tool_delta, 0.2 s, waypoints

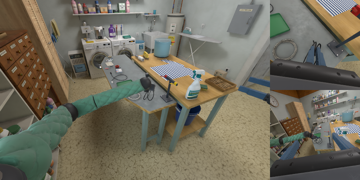R 454 258 390, -59 7 80, 81 3 59, 110. L 121 571 803, 27 68 69, 93 1 -37, 7. Camera 1509, 0 59 81, 100 0 0

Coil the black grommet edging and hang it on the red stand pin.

R500500500500500500500 L531502478515501487493
